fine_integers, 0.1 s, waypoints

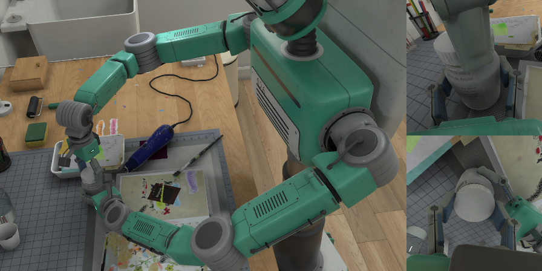R 596 -175 859, 0 0 -100, -55 83 0, 57. L 597 -179 805, 28 -94 -21, -96 -28 0, 66. Base. Camera 530 908 1851, -19 -74 -65, -95 29 -5
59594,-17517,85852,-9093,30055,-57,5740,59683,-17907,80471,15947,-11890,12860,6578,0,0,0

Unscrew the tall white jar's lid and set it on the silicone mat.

59534,-17528,85688,-20993,23410,-28,4779,59714,-18021,80474,15898,-11936,12913,5734,31,38,-1
